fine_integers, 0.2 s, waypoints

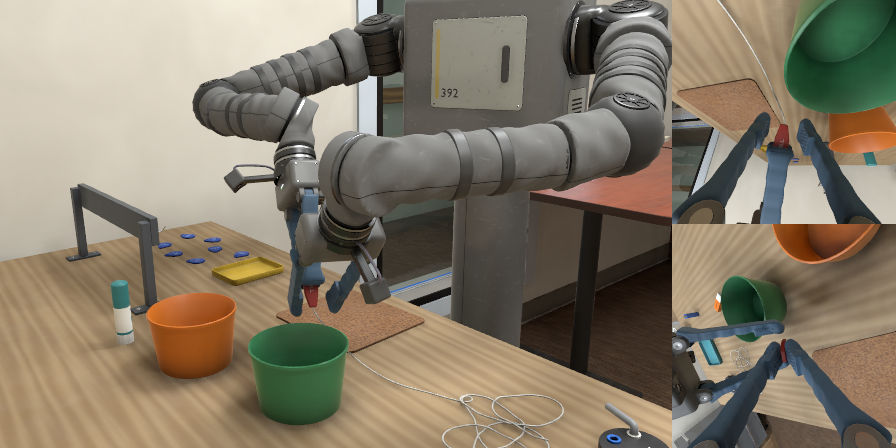R 561 -34 119, 37 42 -83, -44 -70 -56, 5. L 579 -10 98, -29 -52 -80, 82 -57 7, 38. Camera 1204 485 423, -78 -57 -26, -59 81 -2
56059,-3377,11887,-24675,7418,-3341,455,57929,-1007,9775,23983,12199,-7449,3844

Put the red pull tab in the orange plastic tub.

56248,-3961,12498,-24763,7562,-3315,0,58343,-269,10742,24001,12179,-7430,3843
